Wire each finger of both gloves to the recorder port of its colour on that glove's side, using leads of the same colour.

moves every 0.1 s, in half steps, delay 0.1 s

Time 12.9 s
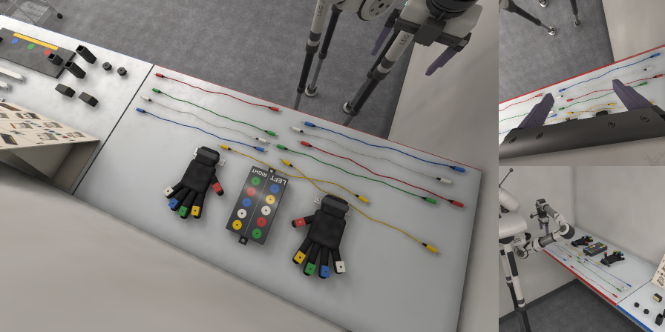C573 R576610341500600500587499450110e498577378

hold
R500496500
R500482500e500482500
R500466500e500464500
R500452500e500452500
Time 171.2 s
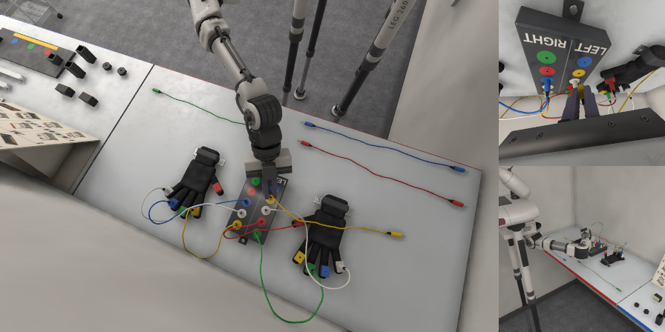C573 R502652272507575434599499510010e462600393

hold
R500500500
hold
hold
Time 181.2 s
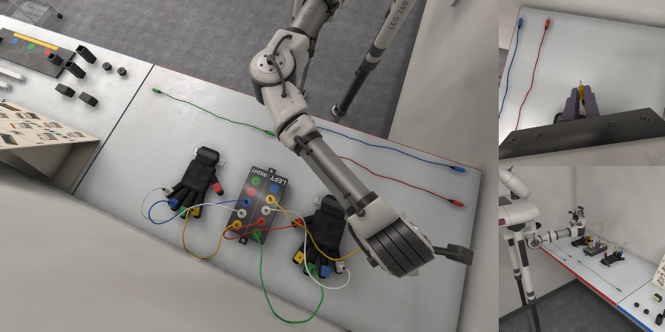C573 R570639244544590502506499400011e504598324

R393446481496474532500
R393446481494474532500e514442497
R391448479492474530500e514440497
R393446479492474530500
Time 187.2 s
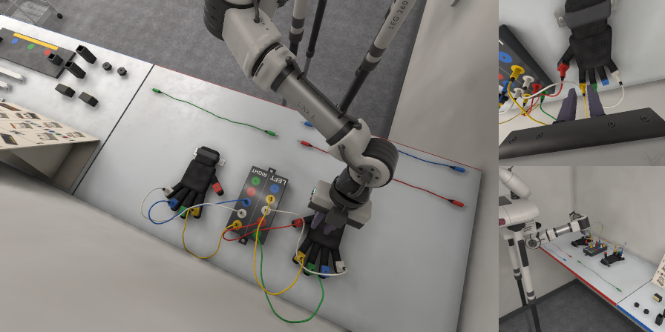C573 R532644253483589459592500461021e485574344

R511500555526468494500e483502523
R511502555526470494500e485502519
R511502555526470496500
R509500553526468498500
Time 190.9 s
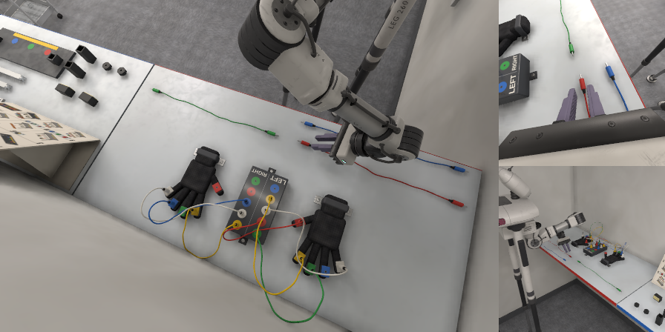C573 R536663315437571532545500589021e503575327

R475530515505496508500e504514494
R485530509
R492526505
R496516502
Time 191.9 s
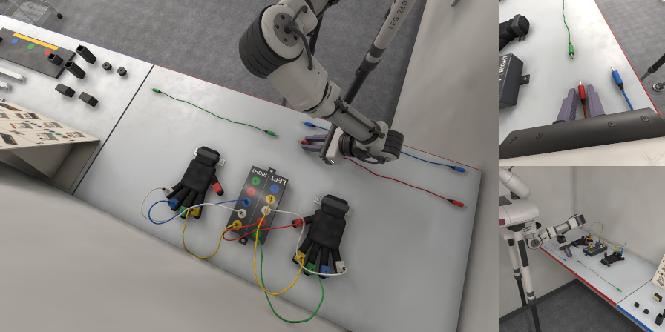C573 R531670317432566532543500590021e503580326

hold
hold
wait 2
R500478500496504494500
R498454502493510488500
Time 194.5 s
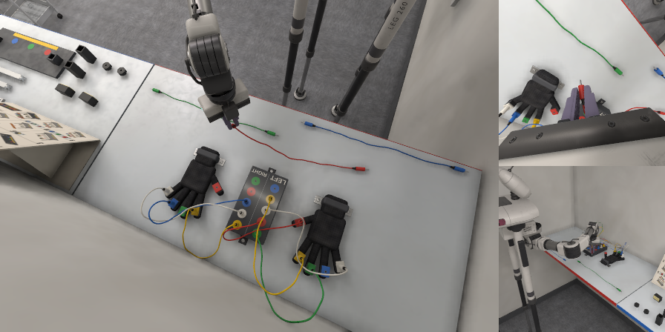C573 R476642319506599487590500544010e464586416

R469490412471524490500e494530474
R467490412468524492500e495530480
R467492414468524494500e495534476
R469492414470526494500e495530476
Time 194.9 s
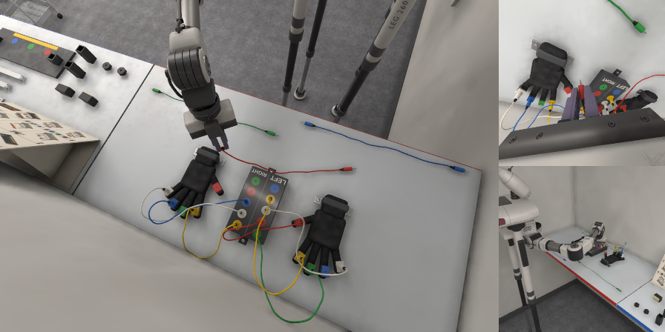C573 R470640301510594466596500528010e463592410

R473500420470526496500
R476514428468524496500
R483532449468522498500e504552508
R492554469472520498500e507558522
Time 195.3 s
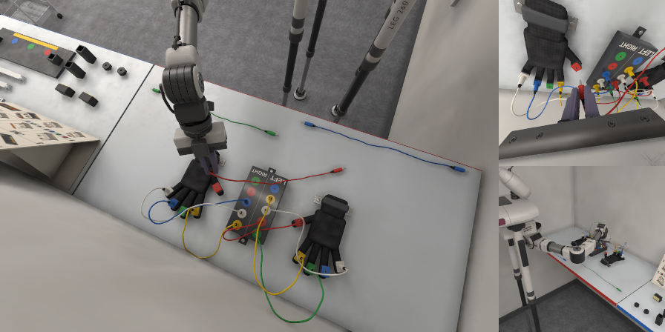C573 R464640285506584446599500511010e462600406

R499556488480514501500e507548520
R502548494
R502530500
R502516500
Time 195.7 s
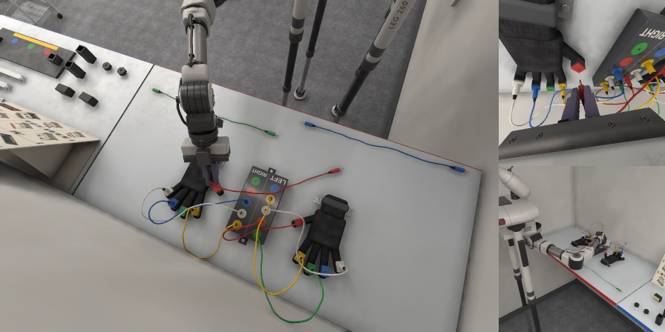C573 R463650280500576434600500501010e463609409

R500506502500500500500
R500502500
hold
hold
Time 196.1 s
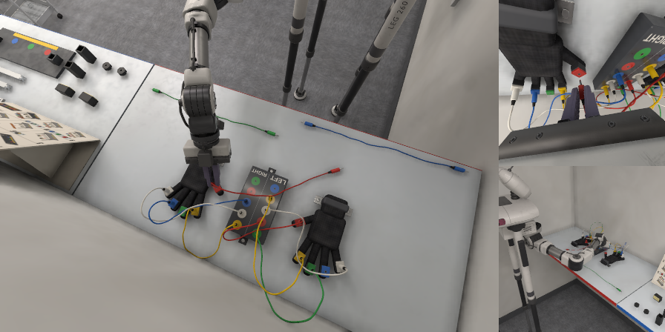C573 R463652281500575434600500500010e464611409

hold
R500508502498500500500
R500514504496500500500
R500516502
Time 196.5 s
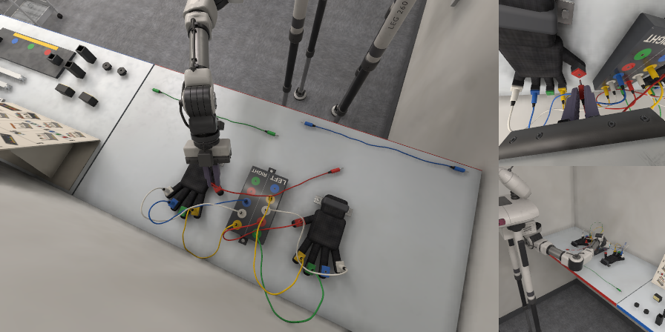C573 R463653281500575434600500500010e464611409

R500512500
R500514500
R500518500
R500524500
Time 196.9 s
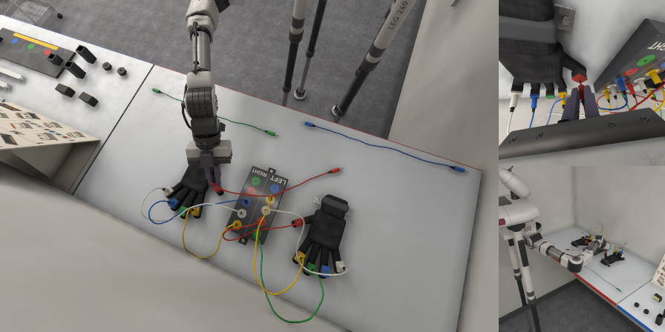C573 R463656281500574433600501500010e464614410

R500530500
R500534500
R500538500e502510498
R500532500
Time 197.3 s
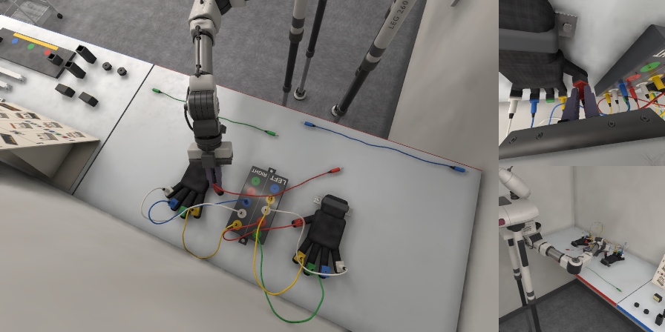C573 R462658281500573432600501500011e465616411

R500530500
R500520500
R500508500
R500506500
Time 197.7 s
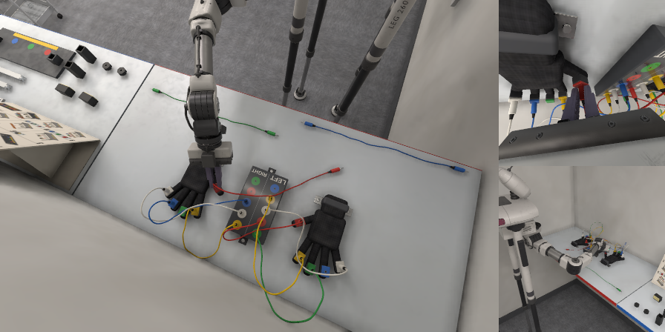C573 R462659281500573431600500500011e465617411

hold
hold
R500506500502500500510
hold
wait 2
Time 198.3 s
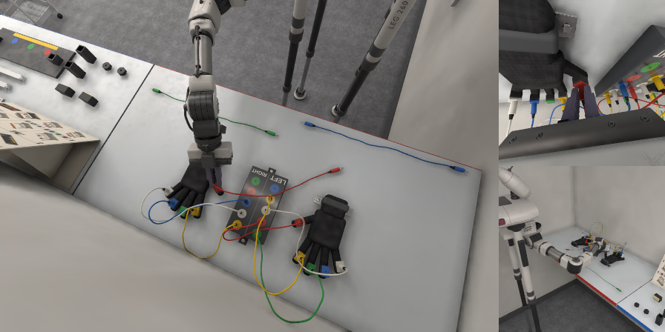C573 R462659281500574432600500500011e465616411

R500500498
hold
R500488508502502500500
R501468522506506500500
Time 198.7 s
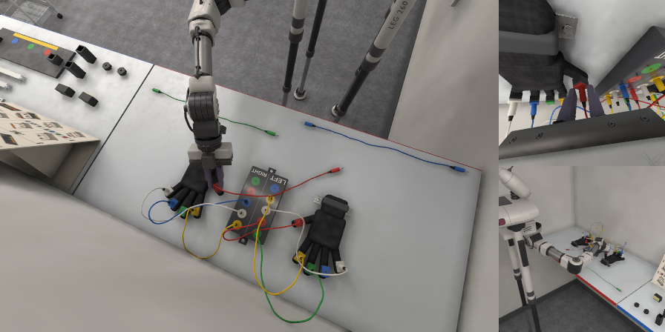C573 R462659281500574433600500500021e465616410

R504444538512512501500e493446518
R509426549518518499500e491424515
R523432548524522497500
R542452533528524496500
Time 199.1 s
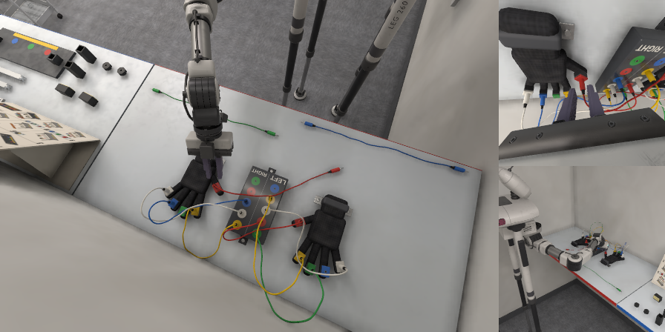C573 R463650288495579439600501493021e464606413

R559474516530526494500
R568490504530526494500
R572496500529526492500e499450422
R572498500529526492500
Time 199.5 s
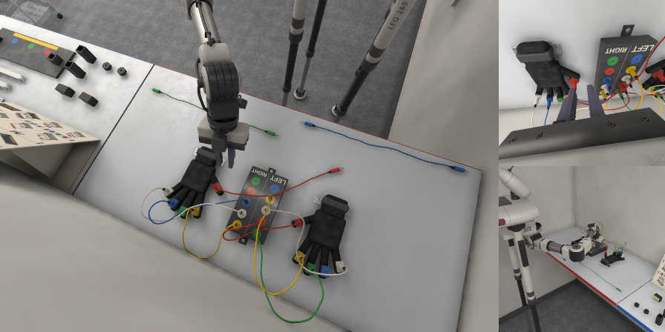C573 R474643292489590457597500476021e462594405

R572498500529526490500
R572500498529526488500
R572500496529526486500
R572500496527526486500e515484421
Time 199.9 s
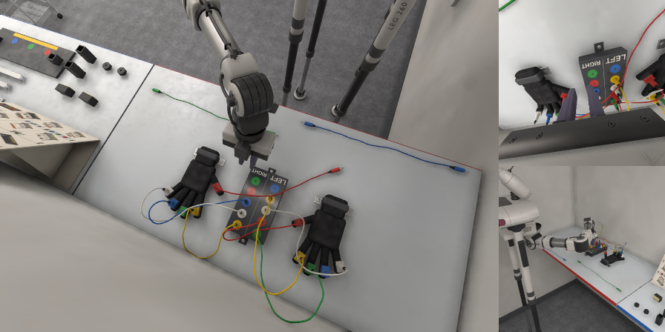C573 R489643292490597478591500458021e463587389

R572498498525526485500e516486429
R572500498525526484500e518496431
R572500498525526482500e518502439
R572500496523526481500
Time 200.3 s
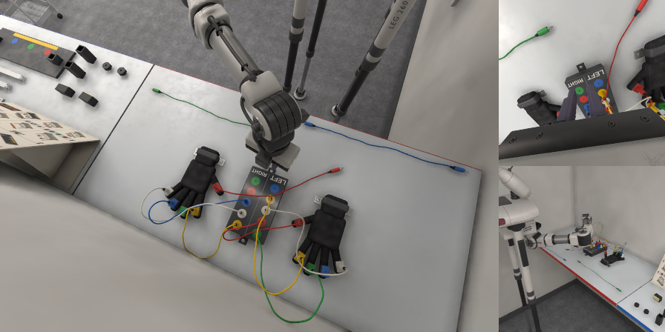C573 R504643292498600498582500442021e466584374

R572500496523526479500
R572500498521526479500
R572500496521526477500
R572500496519526477500e514522465
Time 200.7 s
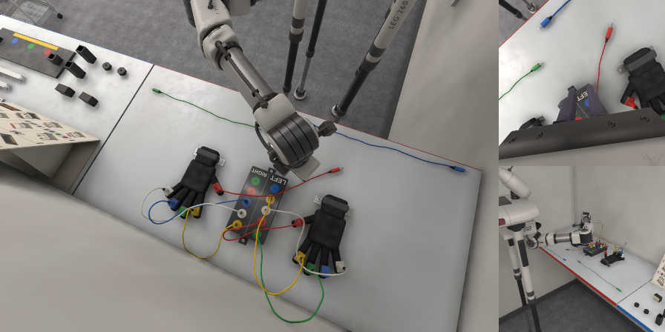C573 R519642291514598513570500428021e470587364

R570502496518526475500e512522473
R566504498518526475500
R558514498516524475500
R550524497513524477500
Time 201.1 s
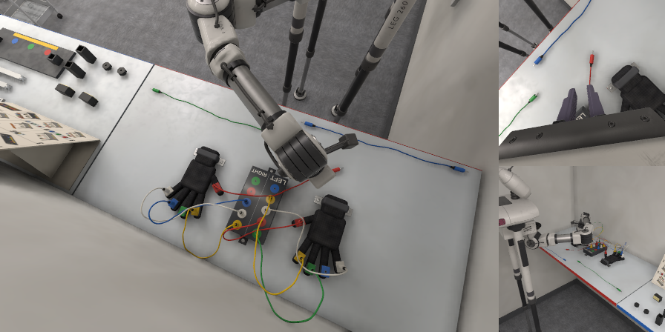C573 R533643291533592522556500417021e473592358

R536540498511524477500
R520554499511522477500
R508558498509518479500
R504550500507514484500
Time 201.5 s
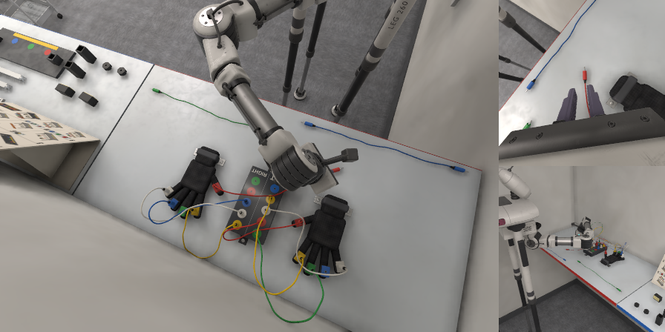C573 R541650290551583524541500409021e473603358

R502536500503510490500e497526514
R500520500500506494500
R498508500
hold
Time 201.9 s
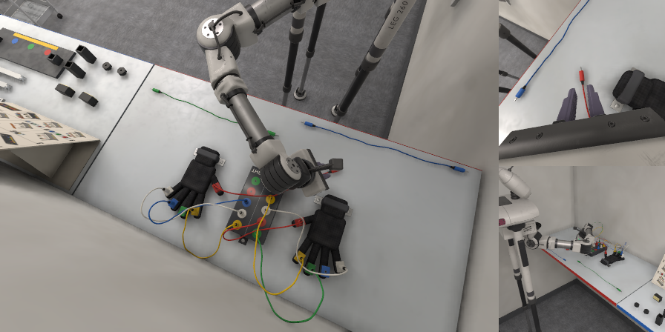C573 R541658290560577522534500406021e472610361

hold
hold
R516508505502504494500
R531516510505506486500
R543524515507508482500
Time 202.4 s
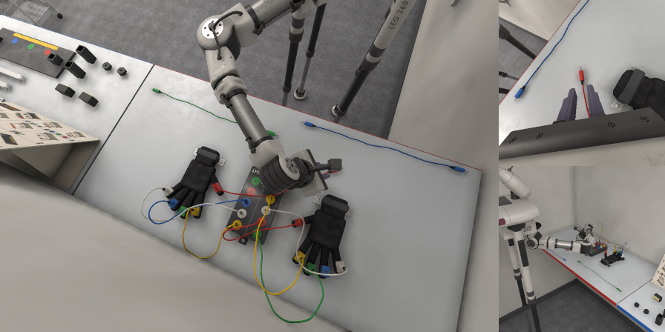C573 R542658290561576521533500406021e472611361

R543526515505508482500
R537530512505506486500
R527532510503504490500
R518532505
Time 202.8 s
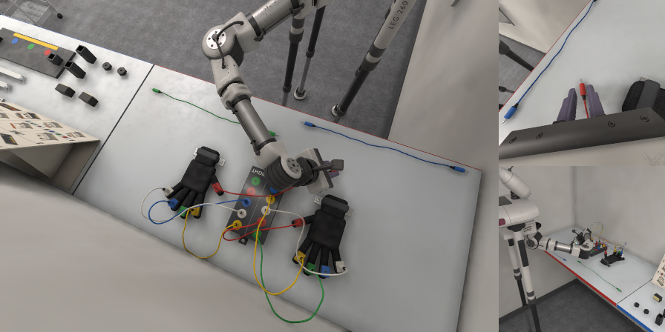C573 R550664293571567521528500404021e473620363

R510528505500502498500
R506516502
hold
hold
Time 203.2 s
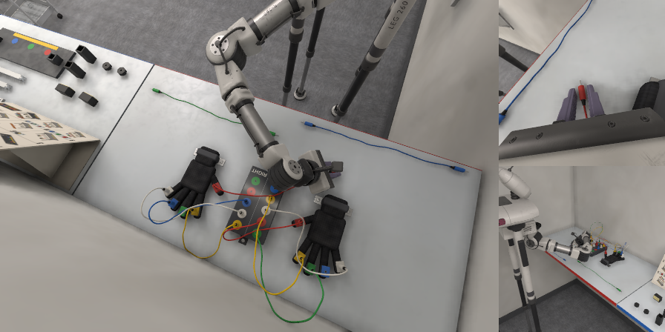C573 R553669294573566521527500404020e474624364

R500502500500500500480
hold
hold
hold
hold
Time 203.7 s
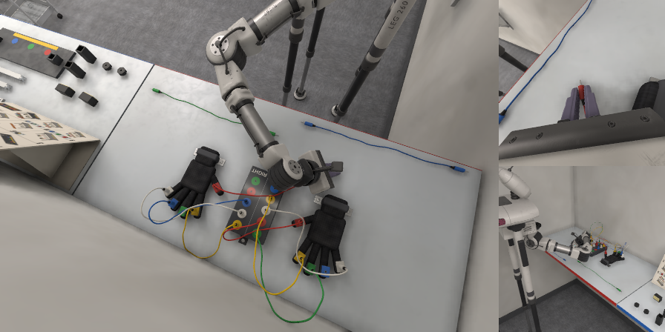C573 R553669294573566520527500404011e474624364

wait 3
R500478500498498508500e495472492
R498450498497496514500e489446487
R484422493493492524500
R469414490490490527500
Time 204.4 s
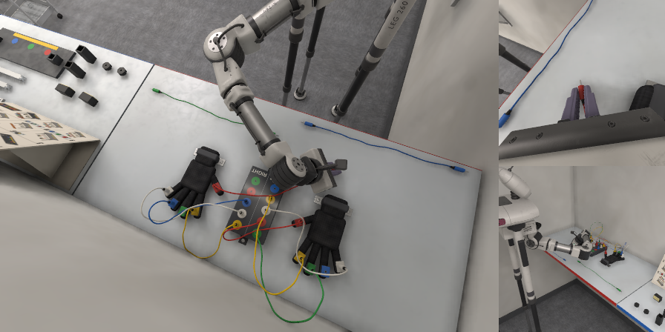C573 R553665294569569520528500404010e473619363

R441418480490488531500
R420434473490486529500
R402454466490486525500e501432488
R394470465493488522500
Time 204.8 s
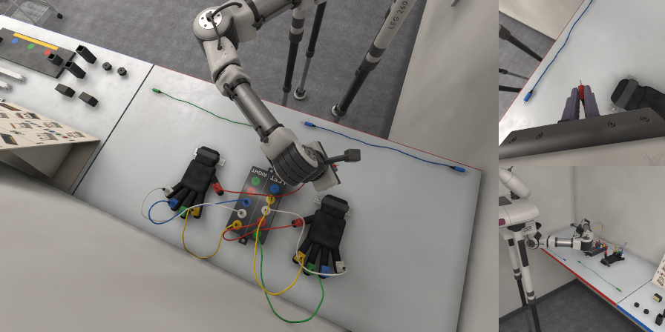C573 R542649290552583520536500407010e472602359

R390478465493488520500
R388482463491488519500
R388482463491488519500e504466494
R390482463491490519500e507462490
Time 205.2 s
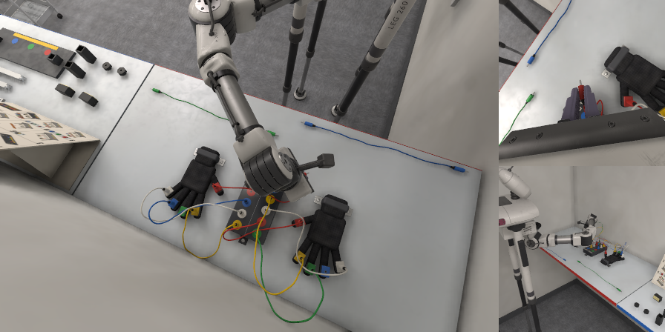C573 R520643283538591519544500410010e472594358

R390482463491490519500
R390482463489488519500
R390480463489488519500
R390480463489488519500
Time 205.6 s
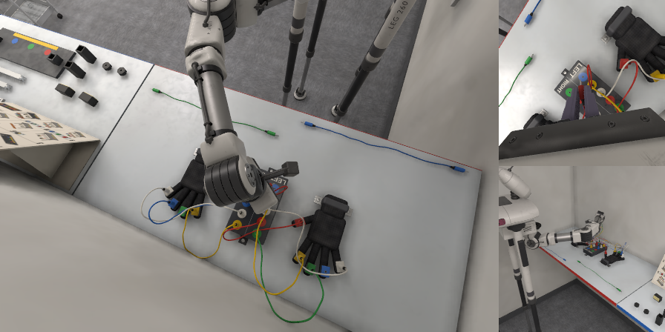C573 R498640276525596515551500414010e474588356

R390482463487488521500e511476489
R396484466482488525500e506472496
R417488475480488529500e495480514
R445494485478490531500e486484529
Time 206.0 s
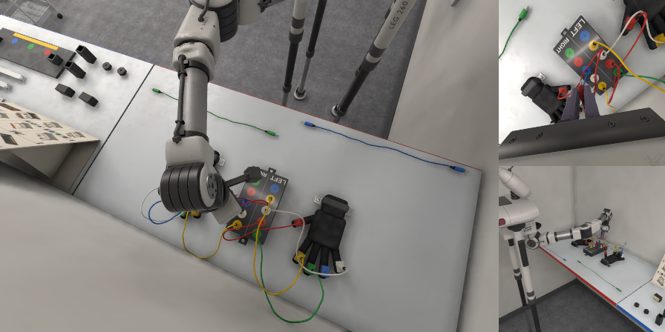C573 R476636268510599507557500418010e476583354

R478500495476490531500e477486547
R506506504476492531500e477482555
R531510512474494530500
R547514519474496528500
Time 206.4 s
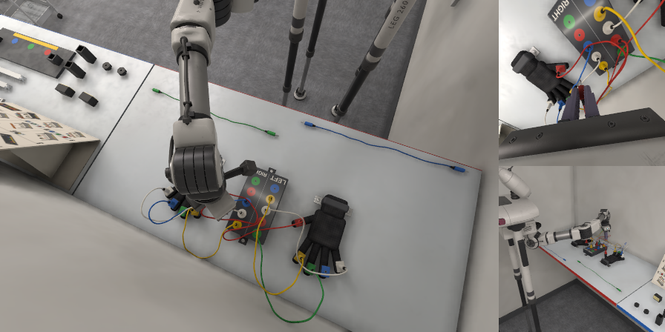C573 R470635267488599491563500422010e472580362

R557516522476496529500
R559516524476496529500
R557520524474494528500e497482524
R551526525474494528500
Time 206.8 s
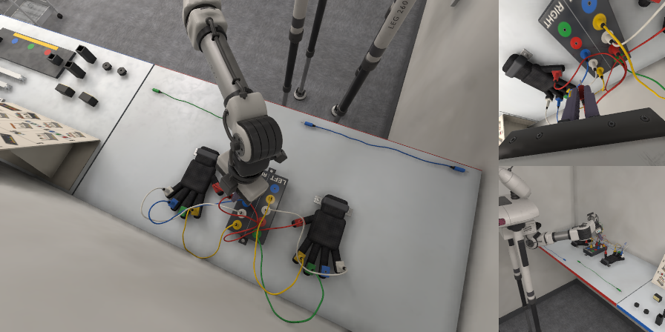C573 R480638271468591473565500424010e469577371

R540540527476494527500
R526554528479492523500
R515556519485494515500e494526504
R505546508492496507500
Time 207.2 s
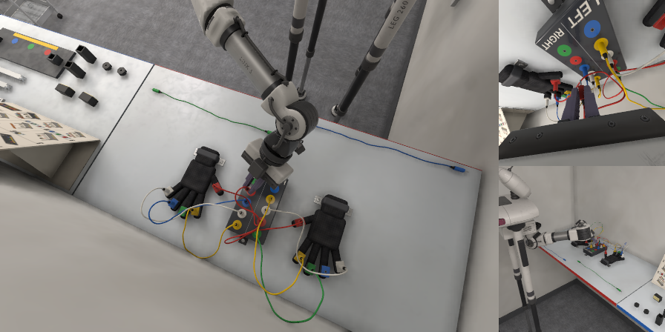C573 R488646276454578457568500426010e468578374

R502528502
R500514500
R500504500
R500502500
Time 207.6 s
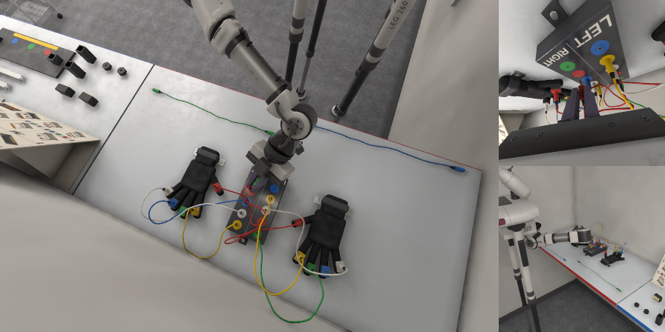C573 R489653277452575454569499428010e467581374

hold
hold
hold
R500508500500500502500
R498514500498500502500
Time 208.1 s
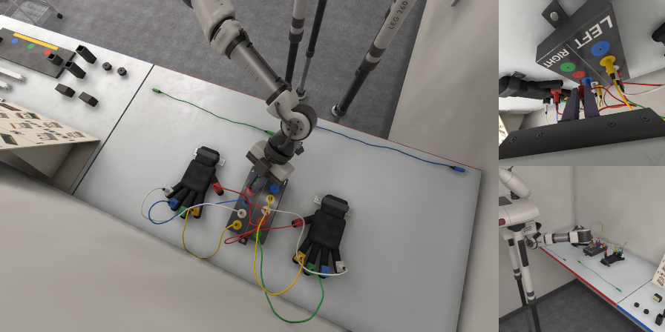C573 R489653277452575454569499428010e467581374

R500516500498500502500
R500512502
R500514502
R500518500
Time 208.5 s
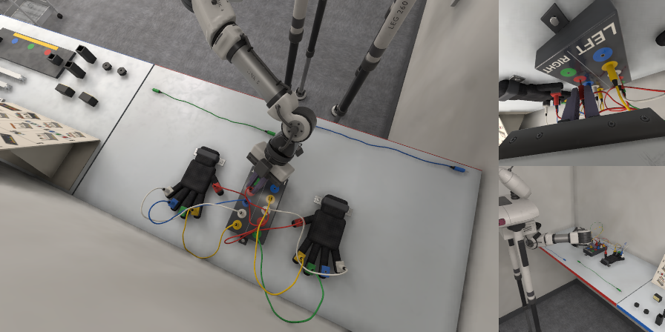C573 R489656278451573453569500428010e467584373

R500524500e500510494
R500530500e503512490
R500534500
R500538500
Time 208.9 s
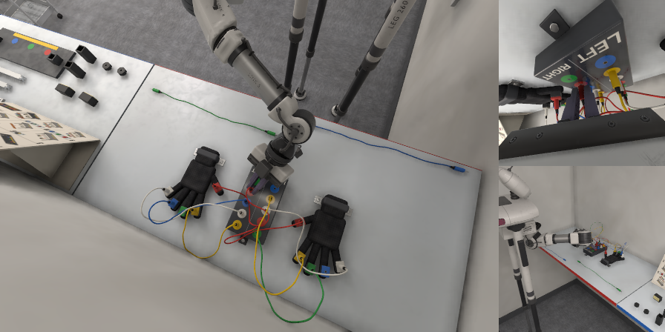C573 R489659277450572452569500428010e467585372

R500534500
R500530502
R500518502
R502508502
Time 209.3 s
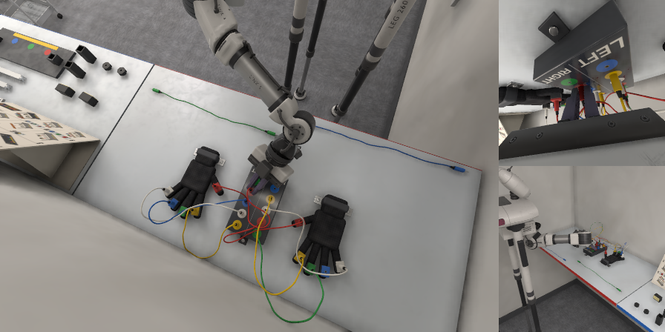C573 R489660277449571451569499427010e467587372

R502506502
hold
hold
R502506502502500498510
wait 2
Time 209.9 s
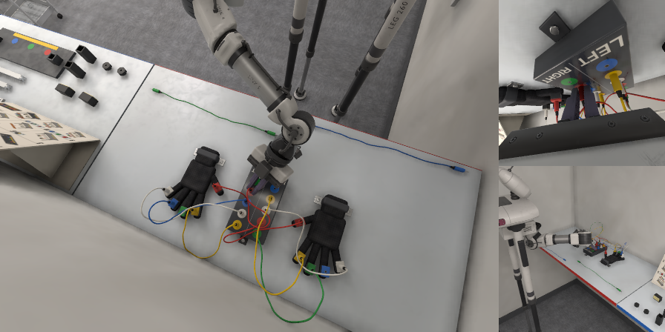C573 R489660277450572452569500428010e467587373

hold
hold
R500502498502500498500
R506490504502496496500
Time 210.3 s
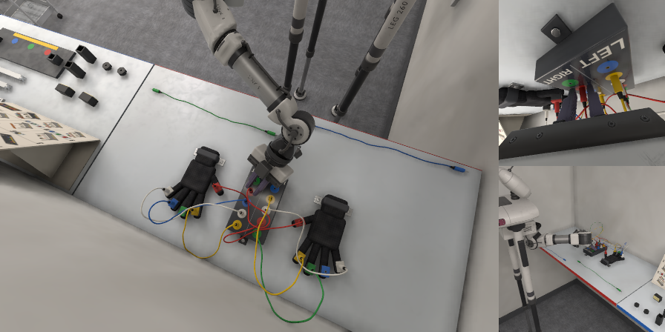C573 R489661278450573453569500428020e467587373

R515468513504490494500e499468520
R522444529508484493500e498444540
R525428544513476489500e498432562
R511434555517472487500
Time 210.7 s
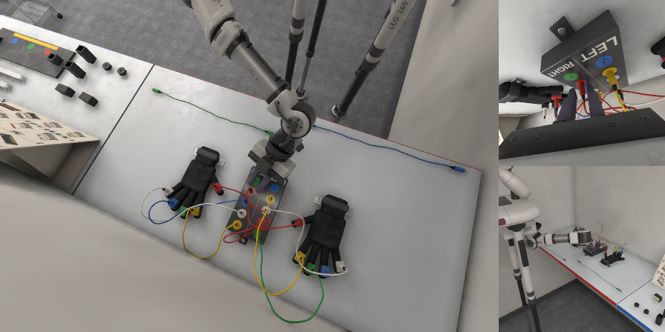C573 R492655280456576452573500432020e466581377

R486452559521468485500
R462476560523468485500
R446490561521468487500
R438498562523468487500
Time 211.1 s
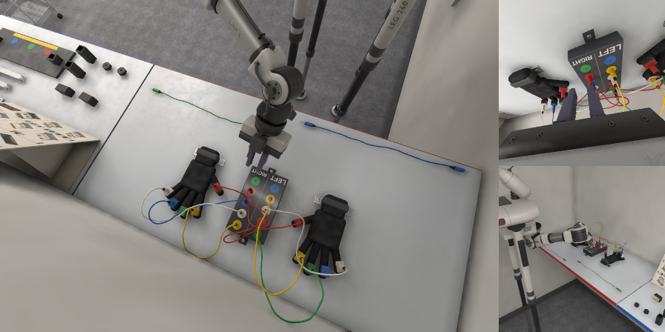C573 R490645292473586456586501449020e466570395

R436500564525468489500e505494574
R436500562525466491500e506496559
R438500562525466491500e505502546
R438502562524468493500e504508536
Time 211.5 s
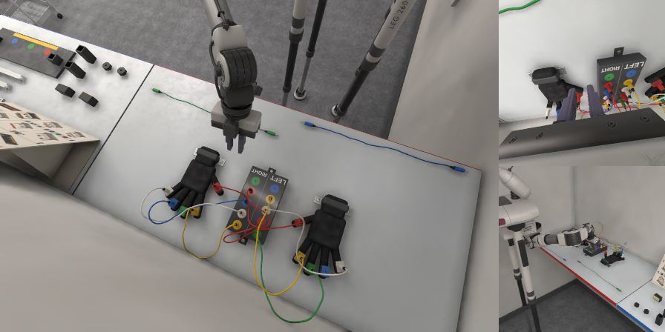C573 R477644305489593465595500470020e467569411

R438500562526468496500e502508526
R438500562526466498500e501508514
R436498562526466498500e501502510
R436500562526468500500e502498504
